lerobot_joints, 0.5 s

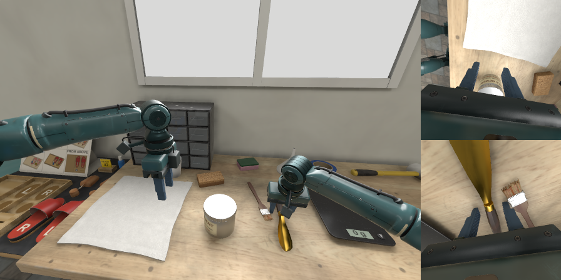R joints 72 32 -75 84 63 -85 55, 575 -167 14, 26 -2 -97, 9 100 1, 46. L joints 107 42 -98 98 104 -92 -34, 469 185 157, -1 -1 -100, 100 1 -1, 45. Torso joints 403. Base. Camera 121 13 466, 91 12 -40, 14 -99 0
{"right_j1.pos": 72.4, "right_j2.pos": 32.2, "right_j3.pos": -74.8, "right_j4.pos": 84.0, "right_j5.pos": 62.7, "right_j6.pos": -84.8, "right_j7.pos": 54.7, "right_grip.pos": 41, "left_j1.pos": 107.4, "left_j2.pos": 42.0, "left_j3.pos": -97.7, "left_j4.pos": 97.7, "left_j5.pos": 103.9, "left_j6.pos": -92.0, "left_j7.pos": -34.1, "left_grip.pos": 41, "t1.pos": 403.3, "forward.pos": 0.0, "left.pos": 0.0, "turn_left.pos": 0.0}

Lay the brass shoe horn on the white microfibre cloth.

{"right_j1.pos": 72.3, "right_j2.pos": 32.3, "right_j3.pos": -74.8, "right_j4.pos": 84.2, "right_j5.pos": 62.7, "right_j6.pos": -84.8, "right_j7.pos": 54.8, "right_grip.pos": 0, "left_j1.pos": 107.4, "left_j2.pos": 42.0, "left_j3.pos": -97.7, "left_j4.pos": 97.7, "left_j5.pos": 103.9, "left_j6.pos": -92.0, "left_j7.pos": -34.1, "left_grip.pos": 41, "t1.pos": 403.4, "forward.pos": -0.1, "left.pos": -0.1, "turn_left.pos": 0.0}
